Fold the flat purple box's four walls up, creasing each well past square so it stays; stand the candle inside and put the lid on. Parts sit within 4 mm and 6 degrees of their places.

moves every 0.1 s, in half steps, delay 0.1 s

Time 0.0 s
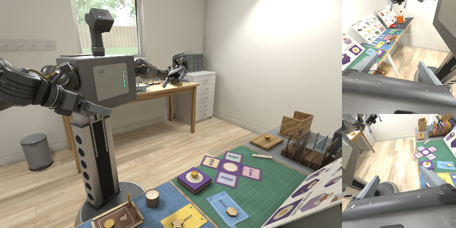C522 R439552391560548564574498432110e342550352 L498555509465541416424539551110e505563618

hold
R500496500 L500496500
R500488500e500488500 L500486500e500488500
R500474500e500472500 L500474500e500474500
R500460500e500460500 L500460500e500460500
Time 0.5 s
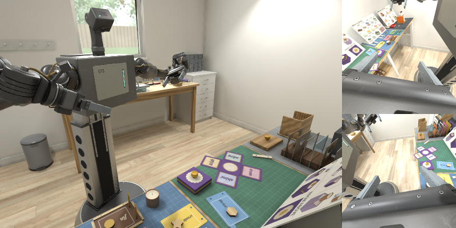C522 R439549391560548564574498433110e342548352 L498552509464541416424539551110e505561618

R499450502e503454499 L499450502e502452501
R499446502e505454498 L500446500e502448501
R500448500e503454499 L500448500e502450501
R500454500e502456501 L500454500e500456500
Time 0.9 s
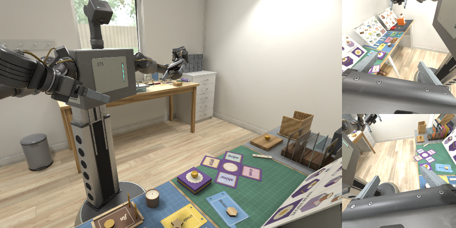C522 R439539392560549564574498433110e343539352 L498542509464541416424539551110e506551618

R500456500e500456500 L500458500e500458500
R500458500e500458500 L500460500e500460500
R500460500e500460500 L500460500e500460500
R500460500e500460500 L500458500e500458500
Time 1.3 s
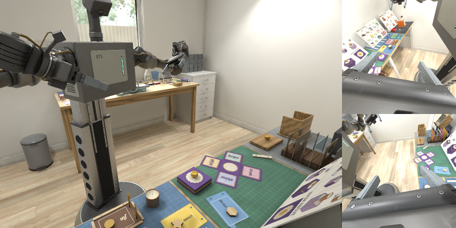C522 R439530392560549564574498433110e343530352 L498534509464541416424539551110e506543618

R500458500e500458500 L500456500e500458500
R500458500e500458500 L500458500e500458500
R500458500e500458500 L500458500e500458500
R500460500e497458501 L500460500e498460499
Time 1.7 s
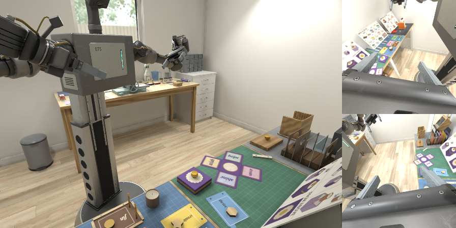C522 R439522392560549564574498433110e343522352 L498525509464541416424539551110e506534618

R500454500e500454500 L500456500e500456500
R500456500e500456500 L498458499e500458500
R500462500e497460501 L500462500e498460499
R500474500e492462504 L500472500e496470500
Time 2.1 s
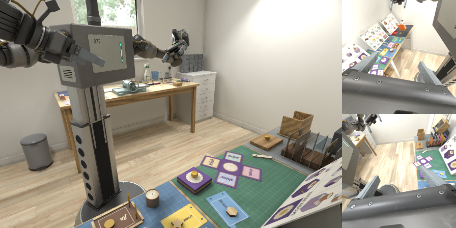C522 R439513391560549564574498432110e342513352 L498517509464541416424539551110e506526618

R500484500 L500484500
hold
hold
hold
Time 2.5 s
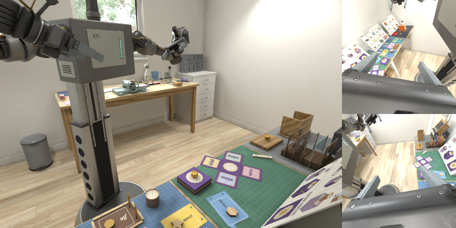C522 R439512391560549564574498433110e342510352 L498515509465541416424539551110e505523618

hold
hold
B501500501
B508500507
R500500500 B519500517
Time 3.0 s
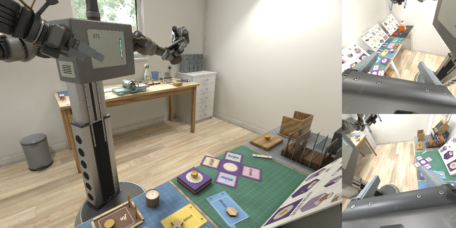C522 R439511391560548564574498433110e344510351 L498515509465541416424539551110e506523618

B531501527
R512504496 L512504496 B542501537
R514504497 B551502544
B558503551
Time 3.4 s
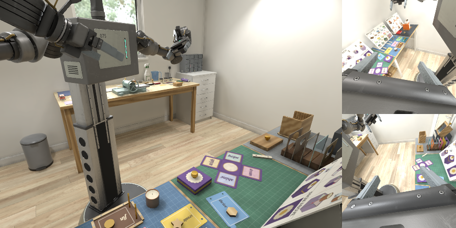C522 R461511389554548569579498439110e375510339 L509515511472541413419540544110e508523621

R506500502 B562503554
L500500504 B565503555
B565503556
B564504557
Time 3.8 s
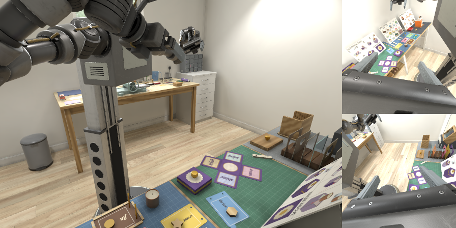C522 R504512389542548577588498453110e428510325 L531515517487541410413539530110e511524625

B559503551
B554503545
B544502537
B534501529
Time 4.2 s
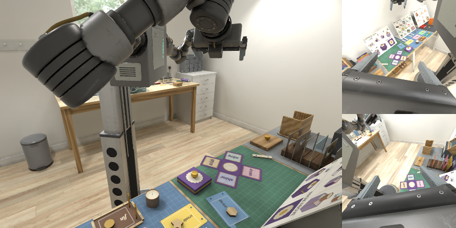C522 R543512395529549582595498467110e473510321 L551516526501541409409539517110e513524630

B522501518
R490496498 L490496498 B510501509
R491498496
L493498497
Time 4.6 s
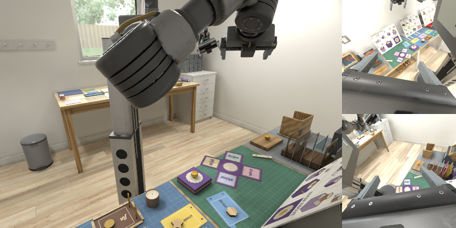C522 R555512398525549584596498472110e484510320 L556515530505540409409539512110e514523631

R494498500
hold
hold
hold
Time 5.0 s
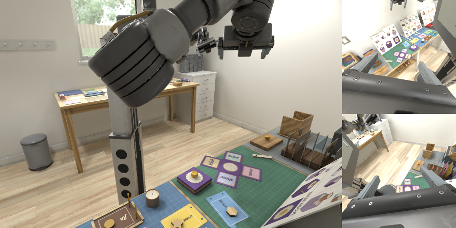C522 R554512398526548584596498472110e484510320 L555515529505541409409539512110e514523631

hold
hold
R504512501498498499460 L500510489502500501490 B500500500
R512530502497498501460 L506526479504502501500
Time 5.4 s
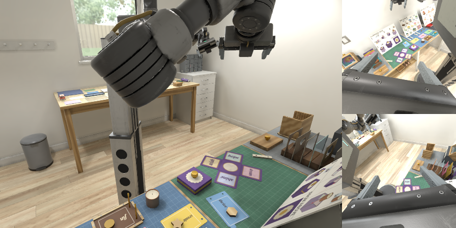C522 R554512398526549584596498472110e484510320 L555515529505541409409539512110e515523631

R526558503495496502460 L510548461505504504500
R535580503493492502460 L514564445507504505500
R539596504491490501460 L514578433511504506500
R541604505489490502460e541530515 L516582429511506506500
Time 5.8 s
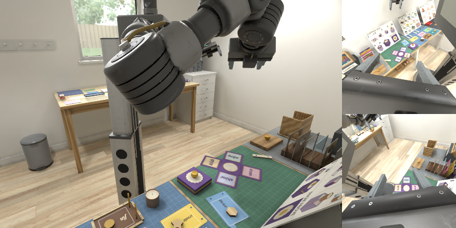C522 R559524399522552583597498476057e491517323 L557526521502544410408536516100e526529624

R541608505489492502460e544522514 L515586426511506506500
R541606505489492502464e543518516 L515586426512506507500e571550430
R540606507489492500500e546524519 L515586426512504507500e561540433
R541606505489490500500e548518520 L515586426512504507500e553530439
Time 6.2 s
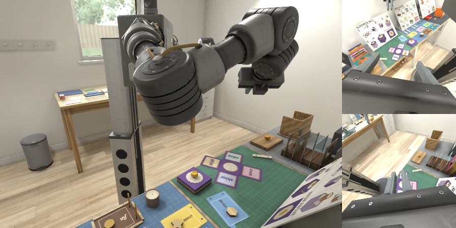C522 R567546400515558580598498483000e500522326 L560543506495551414408530523100e540540610

R541606505489490502500e551522523 L514588428511504506500e546536434
R543606505489492502500e554520527 L514588428511506506500e544532433
R542606507489492502500e555522529 L516588429511506506500e541530430
R541604505487492500500e556520534 L516584429512504507500e538530427
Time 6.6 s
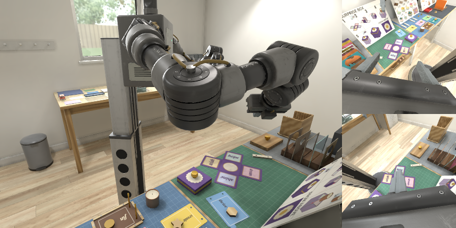C522 R575567402509563577599498490000e511526332 L563560491489556418407524529100e549546597

R541606505487490500500e559518537 L514586428512504507500
R543606505489490502500e562518545 L515586426511504506500
R543606505489492502500e567518549 L517588427511504506500
R543604505489492502500e565516554 L516586429511504506500
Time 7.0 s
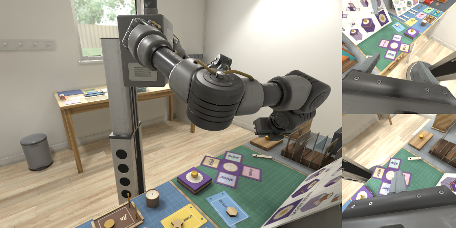C522 R584588403503569572600498497000e524530340 L566577476483562423408517534100e555554580

R541606505489492500500e570512558 L514586428511506506500
R541604505489492500500e573510568 L516584429511506506500
R537600505489492500500e571508573 L517584427511504506500
R532592506491494501500e564506575 L517584427511504504500
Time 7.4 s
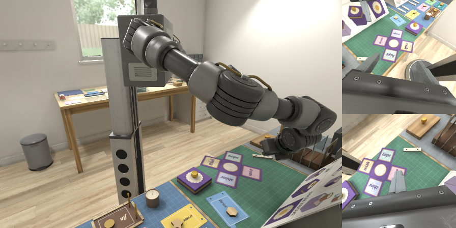C522 R592610404498574568600499503000e538532354 L569595462477566429409510539100e559558562

R523580502494496500500e549510563 L514586428513504505500
R513566500496498500500e530512550 L513584430511504506500
R504546500 L513582437509504505500
R500528500498500499500 L511578447509502504500
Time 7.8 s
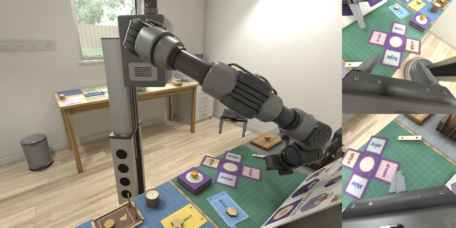C522 R596625404495576565600500507000e546534365 L572612448471570435410503543100e561558542

R498514499 L509570465
L505560481504500501500
R499500502 L502546494e500496472
L503528499e502494488
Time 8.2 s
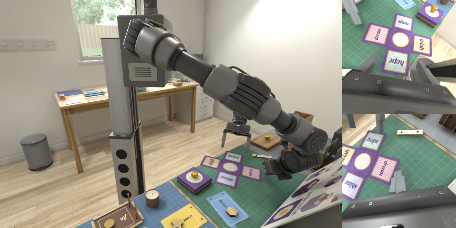C522 R596628404496576564600500507000e546535366 L574625441469572438411500545100e561557530

L502514501e501498498
hold
hold
hold
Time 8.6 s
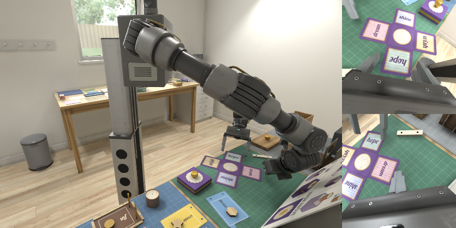C522 R596628404496576564600500507000e546535366 L574628441469572438410500544100e561557530

L500500500
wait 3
R500504500 L500506500
R501510503 L499512502
R501516503e504502508 L499516502e503496499
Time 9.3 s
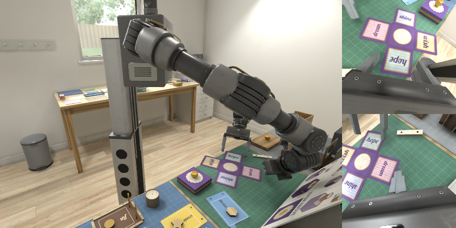C522 R596629404496576564600500507000e546536367 L574629441469572438410500544100e561557529

R502514501 L501514503e504494500
R500508500 L502510501e503494499
L500504500
hold
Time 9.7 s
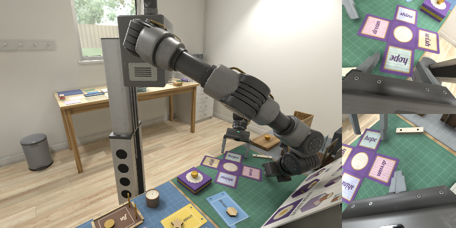C522 R596630404496576564600500507000e547536368 L574631441469572438410500544100e562556529

hold
L498500499500500500482
hold
hold
L500502500
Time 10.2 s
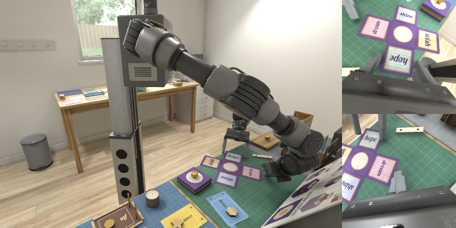C522 R596631404496576564600500507000e547536368 L574631441469572438410500544087e561556529

hold
hold
L500498500501500498500
L500490500500500494500
L500478500502500488500e508494531
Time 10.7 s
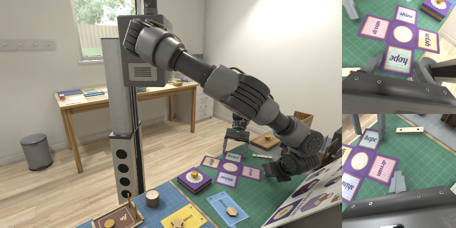C522 R596631404496576564600500507000e547536368 L574631441470573438410501544086e562556530

L498466499503500482500e513490539
R499500504 L496464499503500482500
R497500507 L496470499501500485500
R493498512 L498480499501500492500
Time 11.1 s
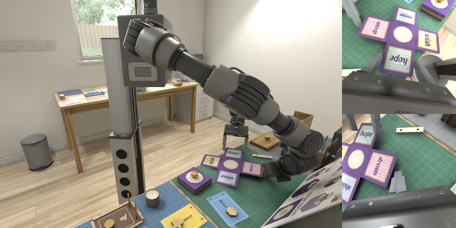C522 R596631405496576564600500507000e547536368 L574625441479577439411511544086e563555537

R489494517e492486476
R483484522e487476465 L500502500499500502500
R477470521e482472457 L500512500498500506500
R466460522e473470447 L503520499496500509500
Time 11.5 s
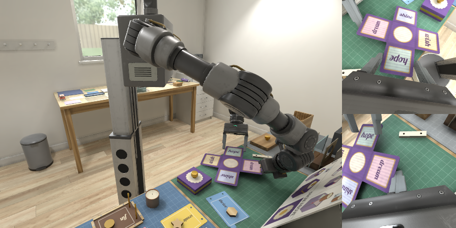C522 R593628408496577564600500506000e544532362 L573625441478577440411510545086e564555537

R457456522502504501500 L503530497496498516500e502496473
R452460519504508500500 L503532497497498518500e503490469
R450468513504512500500 L504528500497498514500e502490473
R446480514506518500500 L502518501497500507500
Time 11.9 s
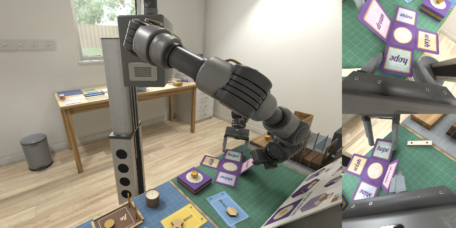C522 R584620412499576565600500501000e536528349 L574630441470572438411501545086e564553531

R444492513508524501500 L501508503
R443506511511526500500
R446514508511528498500
R452520503511532498500
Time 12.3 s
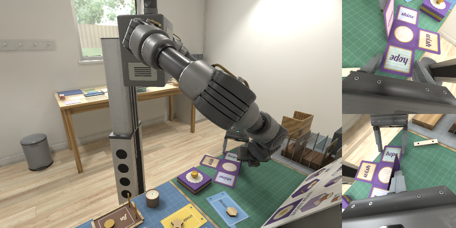C522 R573620414511572569599500484000e522532340 L574631441469572437411501545086e564553530

R454522502511534498500
R459524502512532496500
R461526502510530497500 L500502500500498500500
R470526501508524496500
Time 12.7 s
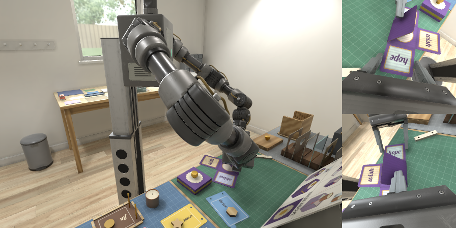C522 R565625415528566570593500462000e508538335 L574631441469572438411500545086e564553530

R477524504503516497500
R486520503
R492514504
R497510501502500501500
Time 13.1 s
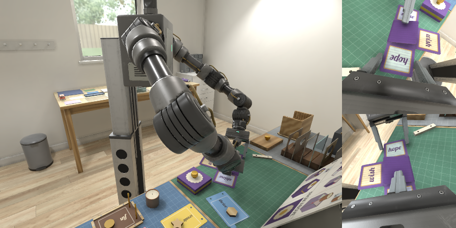C522 R562628415534565568590499456000e504541335 L574631441469572437410500544086e564553530

R497504501
hold
hold
hold
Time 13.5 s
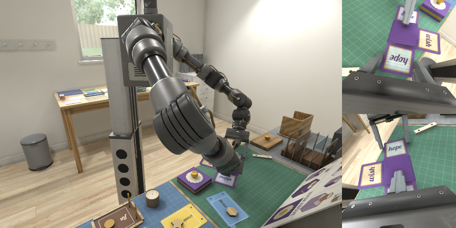C522 R561629415534564569590500456000e504541335 L574631441469572437410500544086e564553530

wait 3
R495492490
R489480479
R473468471498504499500
R457466473498508499500
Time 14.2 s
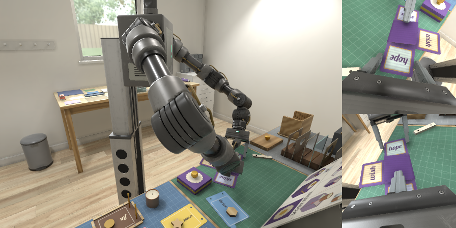C522 R560626413534564569590500456000e501538332 L574631441469572437410500544086e564553530

R433478492499518502500
R415492517499526504500
R404506539499534504500
R408510547497536503500 L500500500
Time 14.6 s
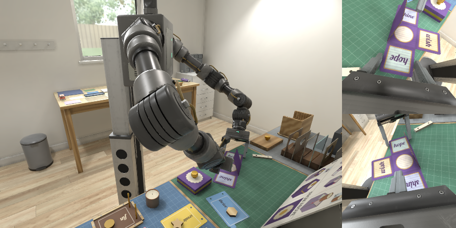C522 R546623412542566562583500444000e488537329 L574631441469572437410500544086e564553530

R413516551497538503500 L500494500504500501500
R424520555497540503500 L501484498509500504500
R445522556497536503500 L501472498515502506500
R469522559497530501500 L499464497516502508500
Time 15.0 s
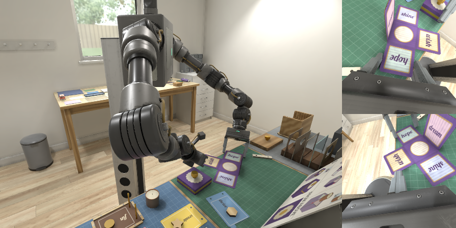C522 R529626423555568548565501424000e478551335 L574629441468574440410497544086e565551528

R503520561497522501500 L501466498514502507500
R528518562497514501500 L501476498511500506500
R541512550498508499500 L501488498507500505500
R541504534
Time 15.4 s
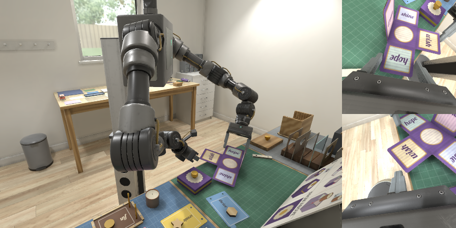C522 R530630434560570539554500416000e478565347 L574624441464577447411489544086e567546524

R534490517500502500500 L500506500496500499500
R531474503 L497516501491500495500
R534462489500498500500 L497528503488500493500
R541454481 L495534502483502494500
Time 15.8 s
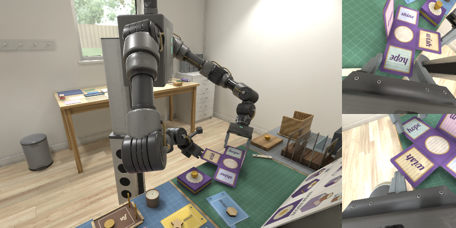C522 R537627437561570538553500415000e482565347 L575625441466577445410492544087e566548527

R543458471501492498500e546446457 L497534503483500494500
R542464467501486498500 L499526504487500495500
R543478460501480498500
R541490458503476499500
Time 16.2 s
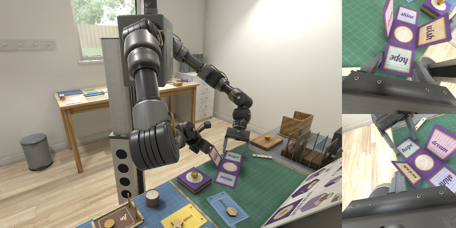C522 R545619432559569542559499419000e491553339 L574631441470572437410500544086e564553531

R540504457503472497500
R536514456503468497500
R533522459503464499500 L500502500500502500500
R530526460503464499500
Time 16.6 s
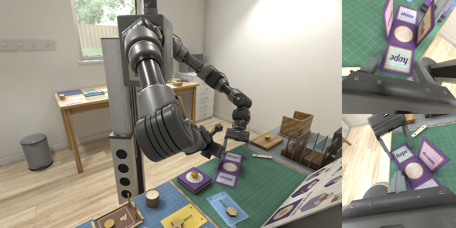C522 R553620424551566554573499432000e496543334 L574631441470572437410500544086e564553530

R527528463504466500500
R523528468504470500500
R519524477503478499500
R516522485501488498500
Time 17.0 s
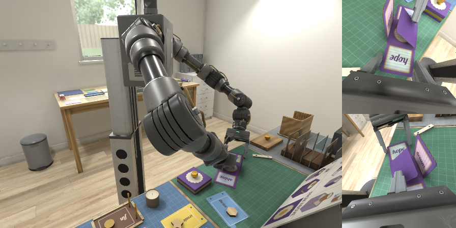C522 R558626417538564566587500450000e501541334 L574631441469572437410500544086e564553530

R512516492
R506510496500498500500
R503506499
hold
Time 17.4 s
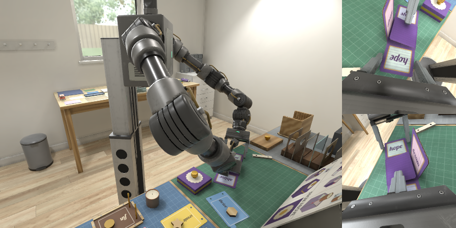C522 R560629415536564568588500453000e502542335 L574631441469572437410500544086e564553530

hold
hold
R495490492500500500540
R489480479500500500540
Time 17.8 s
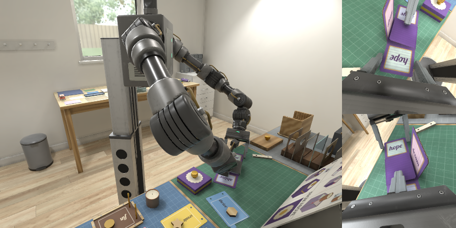C522 R560629415536564568588500453000e502541335 L574631441469572438410500544086e564553530

R482470463497500501540
R474470454495500502540
R475488452492500505540
R480512456489498507540
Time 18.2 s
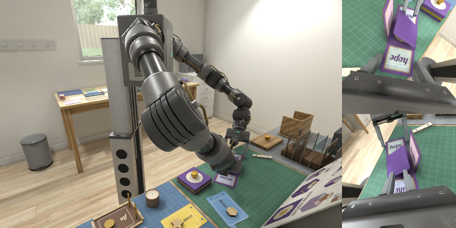C522 R556624408535566566588500453038e497534330 L574631441469572438410500545086e564553530

R485528465486498508540
R488530470486498508540
R492528482490500505526
R495522490495500502500
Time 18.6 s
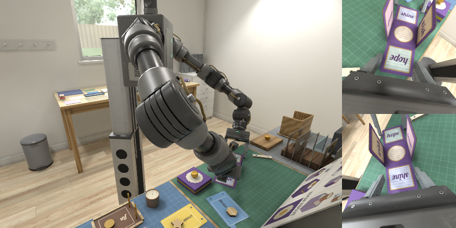C522 R553628401531573561589500454095e497534329 L574631441469572438411500545086e564553530

R497516497497500501500
R500510500
hold
hold
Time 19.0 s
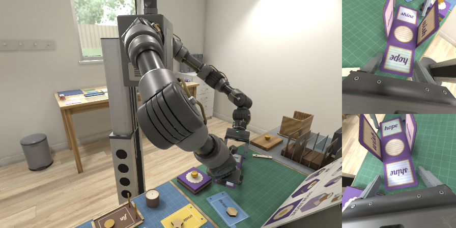C522 R553631400531574560589500454100e497535330 L574631441469572438411500545086e564553530

R502502501
hold
hold
R500502500500500500482
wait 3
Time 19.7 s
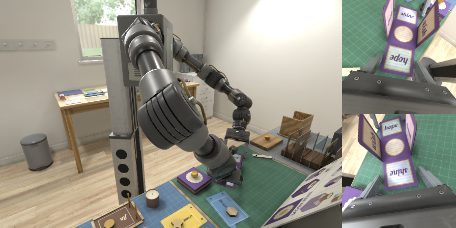C522 R553631400531574560589500454091e497535330 L574631441469572438410500545086e564553530

R499502502
hold
R499498502497500501500 L500498500503500497500
R501492503492500504500 L500492500508500496500
R502486505489500507500 L499484497511500493500
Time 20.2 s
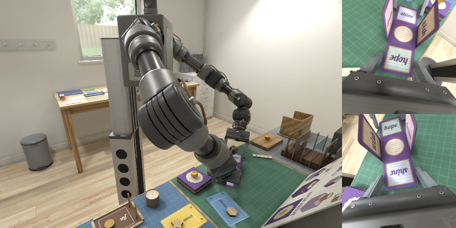C522 R553631400530575559589500454086e498534330 L574631441470573439411500545086e564552530

R502480505486500508500 L497478497515500493500
R504476508486500508500 L496476492516500491500
R505476510486500508500 L493476489516500491500
R507478515486500508500 L492478486516500491500
